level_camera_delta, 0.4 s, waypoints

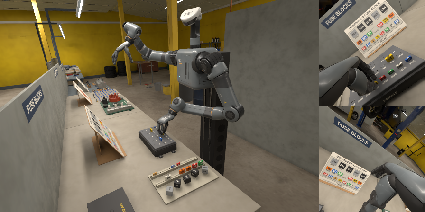R -252 79 1164, 0 100 0, -96 0 -28, 96, tips 17 -13 122, 29 106 123, 6 107 125, -18 107 121. L -13 544 1004, -10 99 -4, 89 11 45, 6, tips 15 -37 123, 25 -59 125, 6 -59 125, -14 -43 56. Base. Camera 626, -2 33 94, 100 6 0

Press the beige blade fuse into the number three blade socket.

R500500500 L496472469500483499511t502506500i501495499m500496500r500503508 B500500500
